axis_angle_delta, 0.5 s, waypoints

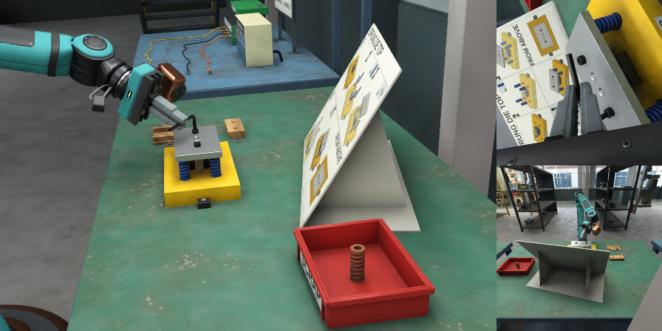R 524 -227 125, 48 -72 -50, -27 42 -86, 6. Camera 99 -1221 465, 46 80 -38, 85 -52 -6

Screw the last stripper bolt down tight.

position: 0.0 0.1 -0.2; rotation: 0.13 0.55 -0.82 0.3; gripper: 0.0
